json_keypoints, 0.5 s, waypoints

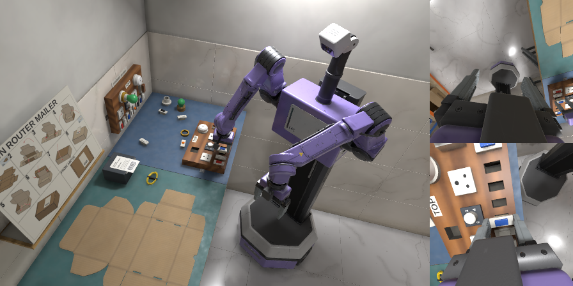R 328 -292 77, -17 -10 -98, -54 84 0, 51. L 554 141 273, 0 0 -100, 0 -100 0, 94. Base. Camera 1171 415 1162, -54 -48 -69, -72 69 7
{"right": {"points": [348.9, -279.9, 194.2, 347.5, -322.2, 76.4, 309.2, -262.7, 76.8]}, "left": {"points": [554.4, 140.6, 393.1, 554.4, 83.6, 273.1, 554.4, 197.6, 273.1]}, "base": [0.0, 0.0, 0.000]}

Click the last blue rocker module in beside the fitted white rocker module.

{"right": {"points": [348.6, -279.5, 190.1, 345.3, -317.7, 72.4, 312.0, -266.9, 72.5]}, "left": {"points": [554.1, 140.9, 393.0, 554.2, 83.9, 273.0, 554.1, 197.9, 273.0]}, "base": [-0.3, 0.0, 0.000]}
